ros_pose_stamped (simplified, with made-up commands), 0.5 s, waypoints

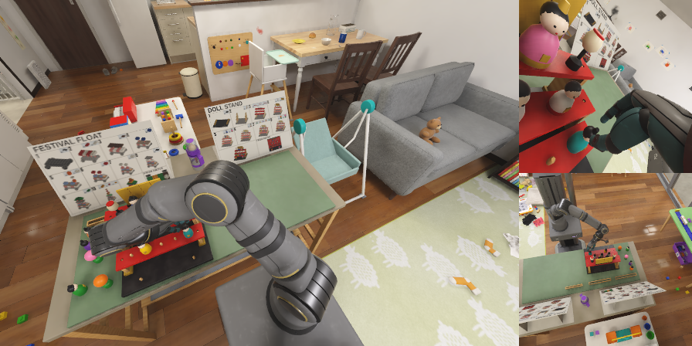R 385 228 145, 8 -18 -98, 38 -90 20, 14, tips 12 22 105, 13 59 106, 5 37 54. Base. Camera 11 126 728, 60 -28 -74, -42 -91 0
pose: {position: {x: 0.3852, y: 0.2285, z: 0.1446}, orientation: {x: 0.975, y: 0.199, z: 0.021, w: 0.098}}
gripper: {position: 0.0139}
thumb: {thumb_x: 0.0122, thumb_y: 0.0217, thumb_z: 0.1049}
index: {index_x: 0.0125, index_y: 0.0589, index_z: 0.1058}
middle: {middle_x: 0.0054, middle_y: 0.0375, middle_z: 0.0545}
base: {forward: 0.0000, left: 0.0000, turn_left: 0.000}

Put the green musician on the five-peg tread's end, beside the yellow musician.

pose: {position: {x: 0.3832, y: 0.2809, z: 0.1725}, orientation: {x: 0.936, y: 0.336, z: 0.035, w: 0.095}}
gripper: {position: 0.0197}
thumb: {thumb_x: 0.0122, thumb_y: 0.0167, thumb_z: 0.1049}
index: {index_x: 0.0125, index_y: 0.0619, index_z: 0.1058}
middle: {middle_x: 0.0054, middle_y: 0.0368, middle_z: 0.0609}
base: {forward: 0.0000, left: -0.0001, turn_left: 0.000}
